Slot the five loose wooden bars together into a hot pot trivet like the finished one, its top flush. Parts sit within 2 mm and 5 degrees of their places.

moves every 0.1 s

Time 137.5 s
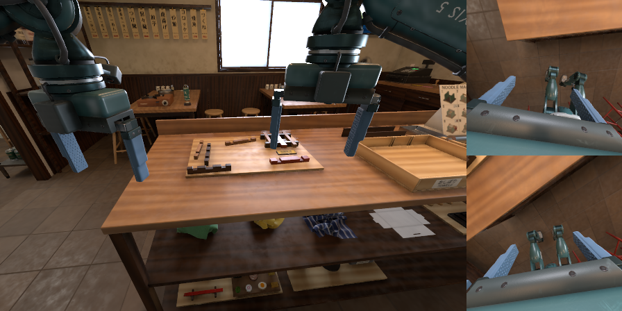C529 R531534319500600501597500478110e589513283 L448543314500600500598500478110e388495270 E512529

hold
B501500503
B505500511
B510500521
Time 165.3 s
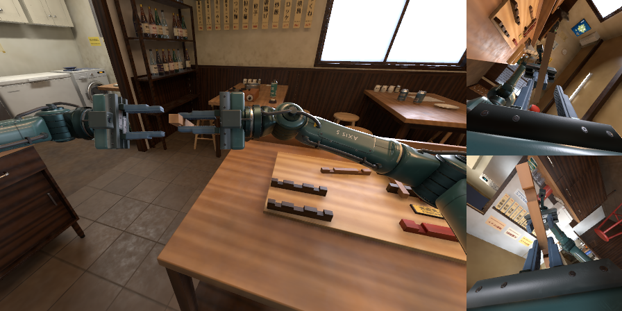C531 R471531338400500499501587450015e594550311 L464535344600500500500413550042e385528273 E487531

R501500500 L536507502500501500500
L525503501500500500460
L514501500500500500460
L507500500500500500460
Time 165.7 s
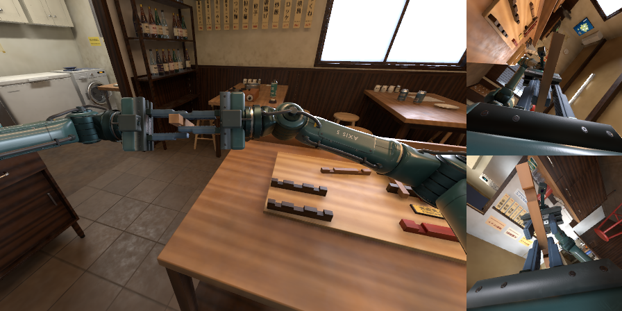C531 R471531338400500499501587450015e594550311 L476537345600500499500413549031e388529277 E487531

hold
hold
hold
hold
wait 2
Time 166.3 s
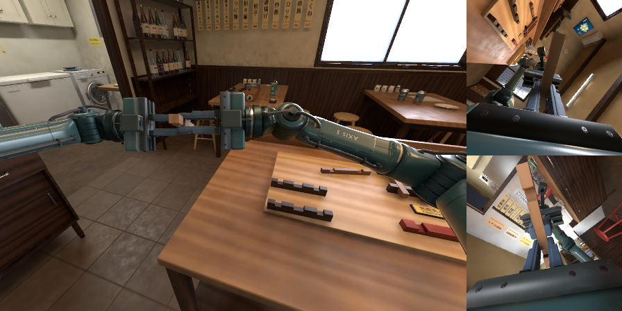C531 R471531338400500499501587450015e594550311 L476537345600500500500413549015e388529277 E487531

R500500500500500500515
hold
hold
hold
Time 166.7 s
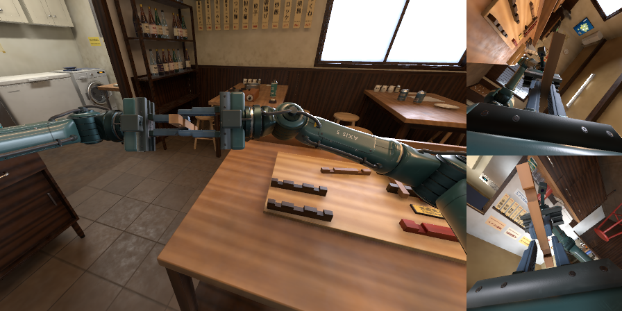C531 R471531338400500499501587450030e594550311 L476537345600500500500413549015e388529277 E487531

R512503503499501498500 L494501501500501502500
R533507508497503495500 L483504501501501506500
R546512513494506491500 L479508503502502511500
R546517516492508488500 L484511503502503514500
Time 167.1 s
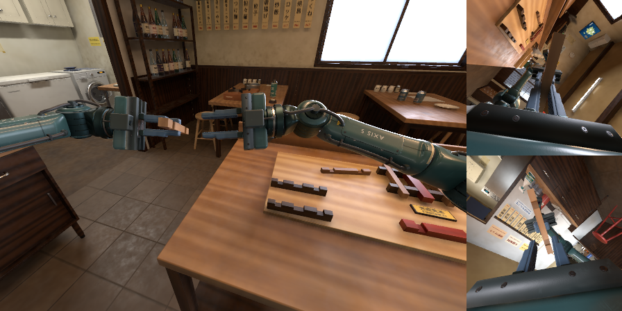C531 R485535342401510505505583445030e602548305 L470540346599511497511413548015e388527276 E487531

R542519518491508486512 L491513504503503516500
R540519519491509485500 L493513504503503517500
R540519520491509485500 L494512504503503516500
R540520519491509485500 L494512505503503516500e514484506
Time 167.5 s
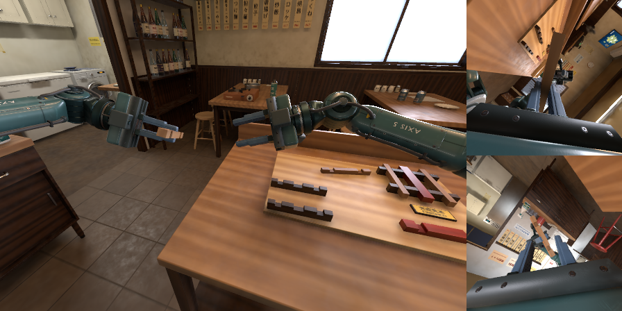C531 R502543350406532515514573433042e611542297 L467545347594534494533416543015e392521278 E487531

R541520519491509485500 L494513505503503516500e515483506
R541520519491509485500 L494512505503503517500e514487506
R541520519491509485500 L494512504503503517500e511494506
R541520518491509485500 L494512504503503516500
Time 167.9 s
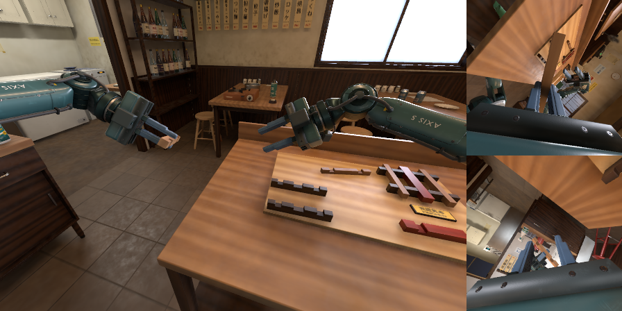C531 R519552358418553521519560422042e615539292 L464550349582556492555425537015e398516281 E487531

R541519518492509485500 L494512505503503516500
R542519518492509485500 L493512505502503516500
R542519518491510485500e499493500 L493512505503503516500e513495506
R542519518491510485500e498492502 L492512505503503516500e512496505
